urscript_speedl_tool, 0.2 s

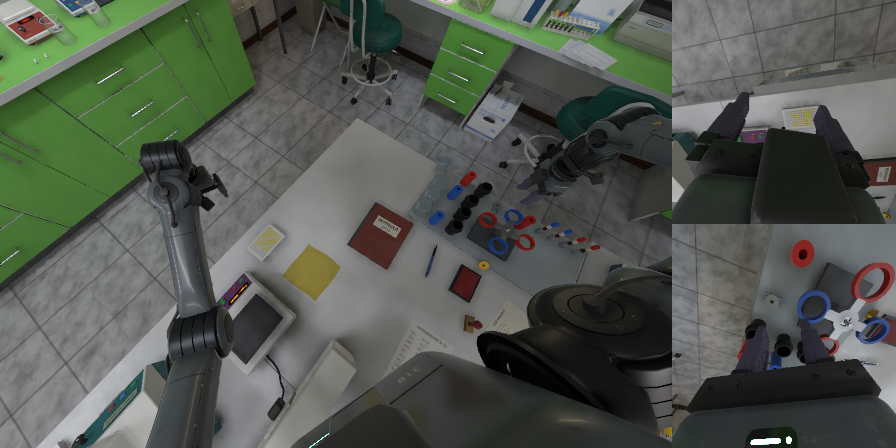R 623 651 360, 0 100 0, -11 0 -99, 45. L -379 585 305, -16 98 7, 84 10 53, 94. Camera 813, 0 93 36, 100 0 0

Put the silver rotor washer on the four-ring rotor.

speedl(in_tool([0.026, -0.096, 0.163, -0.01, -0.01, 0.06]), a=5) # right
rq_move(134) # right
speedl(in_tool([0.000, 0.000, 0.000, 0.00, 0.00, 0.00]), a=5) # left
rq_move(0) # left
